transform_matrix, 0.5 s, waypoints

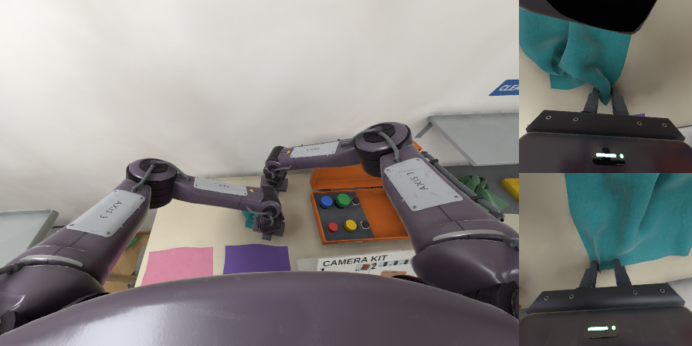R 532 -88 15, 20 -3 -98, 19 98 0, 30. L 347 -51 13, 15 -4 -99, -25 -97 0, 22. Base. Head -3 54. Camera 127 -4 735, 58 -3 -81, -5 -100 0
right matrix: -0.963 0.187 0.196 0.532 0.184 0.982 -0.033 -0.088 -0.199 0.004 -0.980 0.015; gripper: 0.030
left matrix: 0.957 -0.247 0.152 0.347 -0.244 -0.969 -0.039 -0.051 0.157 0.000 -0.988 0.013; gripper: 0.022
base: 0.000 0.000 0.000
head: -0.050 0.949

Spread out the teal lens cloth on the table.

right matrix: -0.961 0.191 0.201 0.532 0.189 0.981 -0.034 -0.088 -0.204 0.006 -0.979 0.015; gripper: 0.025
left matrix: 0.956 -0.252 0.151 0.347 -0.249 -0.968 -0.037 -0.051 0.156 -0.003 -0.988 0.013; gripper: 0.028
head: -0.048 0.949
